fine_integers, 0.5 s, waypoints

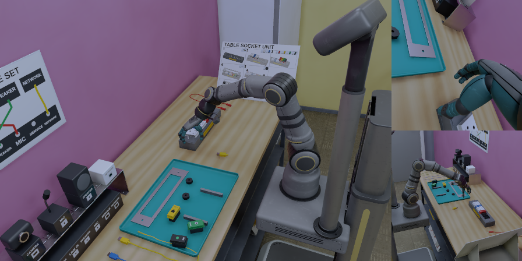R 514 -29 91, 4 -6 -100, 83 56 0, 60, tips 13 3 105, 18 75 105, 3 76 105. Base. Camera -57 965 900, 40 -73 -56, -90 -43 -10
51411,-2856,9059,14459,27155,-598,6003,1284,289,10459,1798,7540,10521,309,7565,10514,0,0,0

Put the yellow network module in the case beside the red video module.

46409,17386,9046,6334,30463,-186,6056,1294,296,10454,1794,7561,10519,314,7506,10516,0,11,0
